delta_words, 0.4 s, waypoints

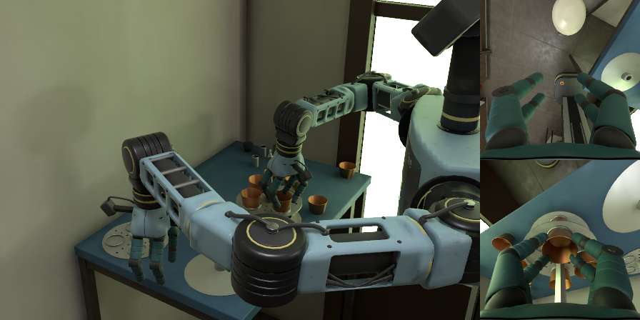R 103 700 1198, -8 99 12, -86 0 -50, 32, tips 19 -24 130, 19 24 130, -19 23 130, -19 -24 130. L -150 622 822, 0 100 0, 19 0 98, 49, tips 19 33 131, 19 -32 131, -19 -32 131, -19 32 131. Base. Camera 825, 0 45 89, 100 0 0

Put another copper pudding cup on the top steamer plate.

R down 3 tipaway 0 close 15t500505499i500492498m500492498r500509498 L right 0t500499500i500500500m500500500r500500500 B500500500
